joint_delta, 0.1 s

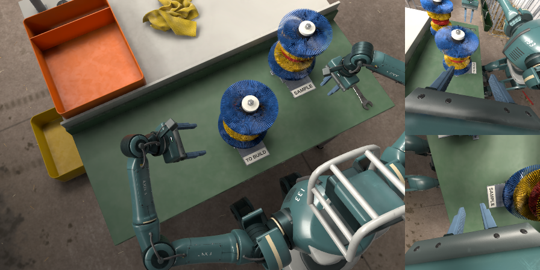R joints 124 63 -106 107 -64 93 -49, 410 -274 196, -1 17 -99, 100 6 1, 34. L joints 132 67 -109 85 -22 94 -67, 406 267 342, -12 -81 -58, -99 14 0, 79. Torso joints 248. Base. Camera 152 371 1279, 26 -13 -96, -44 -90 0

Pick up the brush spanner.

R462558502485478530269500 L500501500501500500500500 B500500500
